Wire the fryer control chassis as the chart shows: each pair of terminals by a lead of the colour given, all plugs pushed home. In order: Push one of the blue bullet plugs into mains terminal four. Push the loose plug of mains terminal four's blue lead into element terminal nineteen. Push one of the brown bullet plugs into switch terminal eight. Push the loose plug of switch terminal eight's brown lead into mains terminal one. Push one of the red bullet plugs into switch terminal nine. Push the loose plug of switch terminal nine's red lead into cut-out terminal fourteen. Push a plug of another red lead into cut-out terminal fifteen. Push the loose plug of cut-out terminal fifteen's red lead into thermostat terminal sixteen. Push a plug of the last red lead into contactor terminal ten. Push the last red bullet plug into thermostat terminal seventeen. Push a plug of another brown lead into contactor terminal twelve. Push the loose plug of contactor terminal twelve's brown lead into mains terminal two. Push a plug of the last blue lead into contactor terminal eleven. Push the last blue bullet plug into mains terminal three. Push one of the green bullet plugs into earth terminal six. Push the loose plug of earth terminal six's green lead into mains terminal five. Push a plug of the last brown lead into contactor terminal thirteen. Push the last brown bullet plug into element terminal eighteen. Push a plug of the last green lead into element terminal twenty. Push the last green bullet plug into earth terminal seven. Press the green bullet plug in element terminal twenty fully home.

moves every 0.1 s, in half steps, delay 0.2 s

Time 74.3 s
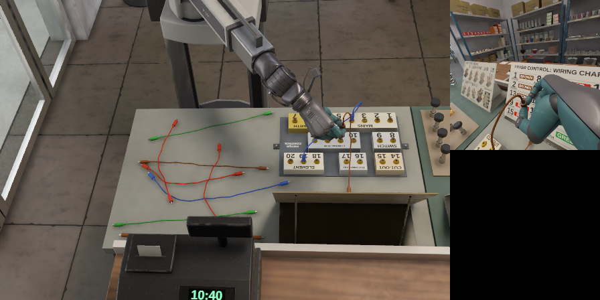C550 R554814517573568505514492401000t519537604i519558604m507533570r492529564l483531556e500783564

R575546547508484504500t500507496i501494497
R580544543505486503500t501508495i502493496
R581542545505486503500t501509495i502491495
R578542544505486503500t502510494i502490494
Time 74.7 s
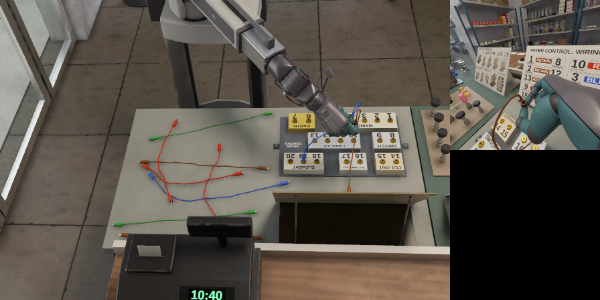C550 R568826531570570516524498403000t518537604i519558604m507533570r492529564l483531556e510790570

R577542546505486503500t501511493
R572546549505486503500t501512493i501489493
R557554557507486505500
R540562563508488506500t502512493
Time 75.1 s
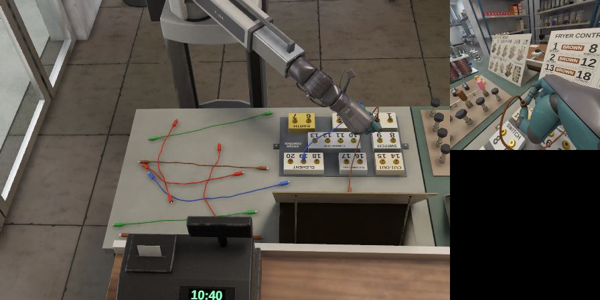C550 R586836541565571525534502406000t518537604i520558604m507533570r492529564l483531556e525797573

R521572563508490506500
R511574554506492508500
R515560511505496506500
R524544470504500505500t504510494
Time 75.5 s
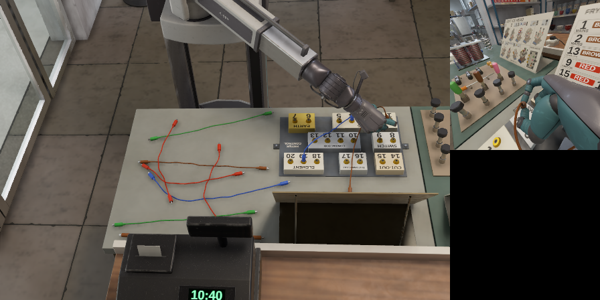C550 R595848554560572534541508409000t516537604i526557604m507533570r492529564l483531556e534807579

R527524454t505511493i496489492
R521508462500502500500t505510493i495490493
R511498478t504509494i497491494
R501498492t501505497i498495497l501500500
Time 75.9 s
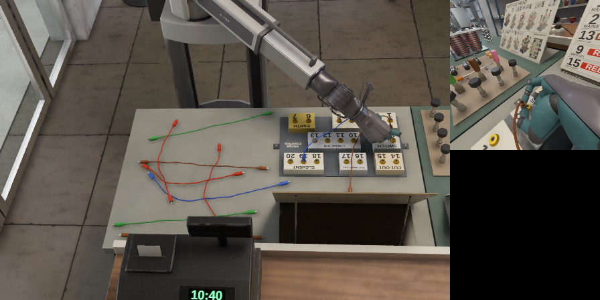C550 R600860553556574538543513411000t517538604i524557604m507533570r492529564l483531556e541815575

Ri498495497
Ri501496498
hold
R497500500499500498500
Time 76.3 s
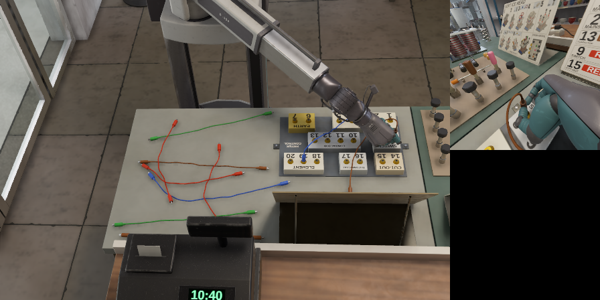C550 R602860550557574537542512410000t519537604i519558604m507533570r492529564l483531556e542815573

R497506500495500497500
R499512498493500495500
R499512498
R499510498
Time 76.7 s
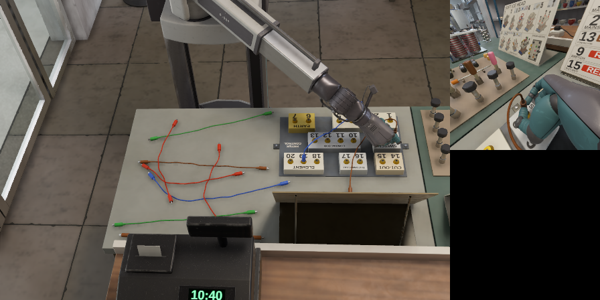C550 R602861550557574536542510410000t519537604i519558604m507533570r492529564l483531556e542816574

R497506497
R497506497
R499506498t500506496i501495497l500500501
R497506500t500508496i501494497
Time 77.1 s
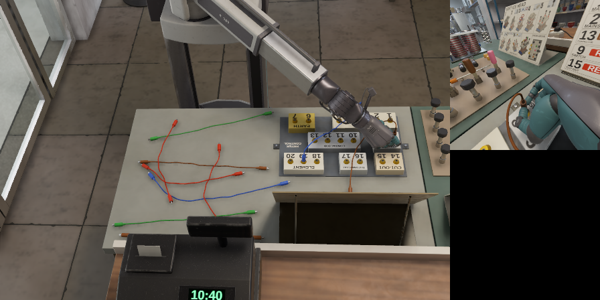C550 R602863550559573534543508410000t519536604i519558604m507533570r492529564l483531556e541819574

Rt500509495i501493496
Rt500510495i501492496
R500504500t500511494i501491495
Rt500512493i502490495
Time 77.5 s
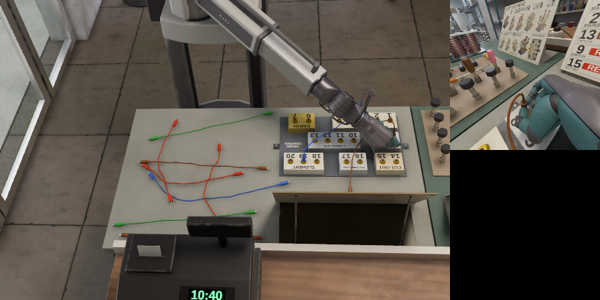C550 R602864550559573534542508410000t519537604i519558604m507533570r492529564l483531556e541820574

hold
R500506500
R500510500
R502514499
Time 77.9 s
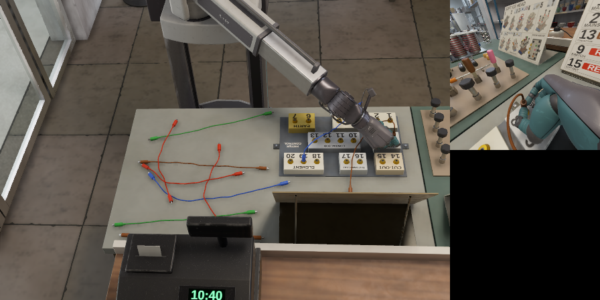C550 R602864550559573534542508410000t519537604i519557603m507533570r492529564l483531556e541820574

R502518499
R500518500
hold
hold
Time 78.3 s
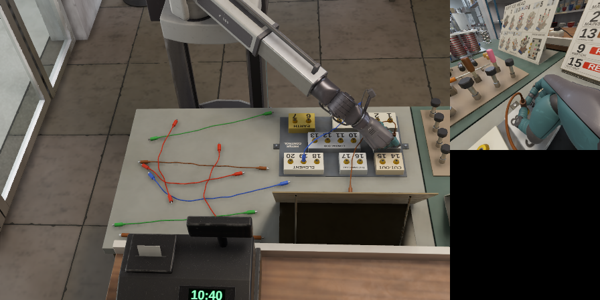C550 R602865550559573534542508410000t520536604i520557603m507533570r492529564l483531556e541821574

R503514500
R503518500t500519487i502486492m500500501l501500502
R503518500t502525480i504481486
R501516502t502526479i504481486l501500501
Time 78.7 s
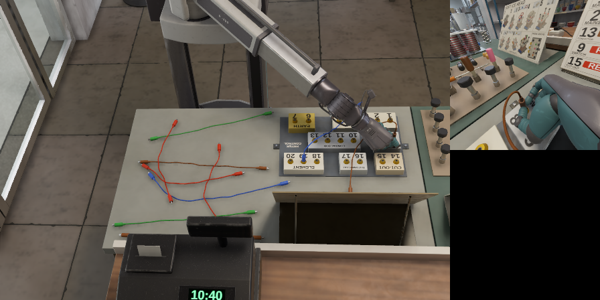C550 R602866550559573534542508410000t520536604i520556602m507533570r492529564l483531556e541822574

Rt501525481i504480484
R504516502
hold
hold
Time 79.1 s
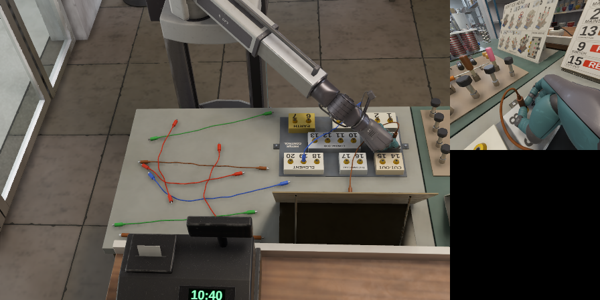C550 R602867550559573534542508410000t521537604i520556602m507533571r492529564l483531557e541822574

R504512502t500514492i502489493r500500499
R504510502t499500500i499500500r500499500l500500501
R504508502t500499500i500501500r499500500l499500500
Rr500500499l501500500
Rt500498500i500502501r500500499l501500500
hold
